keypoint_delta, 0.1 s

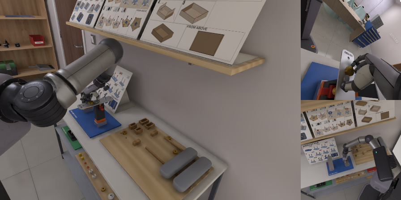R -301 485 833, 0 100 1, -98 1 -17, 18, tips 14 18 90, 14 60 92, 6 36 62, -8 33 55. Base. Camera 655, 3 47 88, 100 -5 0

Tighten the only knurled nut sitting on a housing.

R500500500492499505506499490t500500500i499500500m500500500r500500500 B500500500
